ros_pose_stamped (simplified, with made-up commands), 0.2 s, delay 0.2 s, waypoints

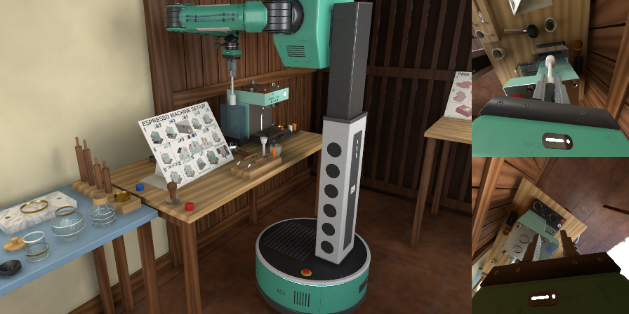R 455 -359 507, 0 0 -100, -70 -71 0, 40. L 475 35 371, 0 1 -100, 95 -31 0, 17. Base. Camera -736 1467 628, 60 -72 -35, -77 -64 -2
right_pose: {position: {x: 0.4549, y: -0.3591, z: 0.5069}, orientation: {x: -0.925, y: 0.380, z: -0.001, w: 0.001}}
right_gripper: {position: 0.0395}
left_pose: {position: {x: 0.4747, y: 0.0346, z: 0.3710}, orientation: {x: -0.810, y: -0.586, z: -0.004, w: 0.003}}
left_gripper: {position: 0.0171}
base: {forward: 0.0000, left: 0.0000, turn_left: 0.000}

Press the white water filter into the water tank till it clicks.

right_pose: {position: {x: 0.4556, y: -0.3594, z: 0.5069}, orientation: {x: -0.925, y: 0.380, z: -0.002, w: 0.002}}
left_pose: {position: {x: 0.4762, y: 0.0335, z: 0.3053}, orientation: {x: -0.815, y: -0.580, z: -0.008, w: 0.000}}
left_gripper: {position: 0.0000}
base: {forward: 0.0002, left: 0.0000, turn_left: 0.000}
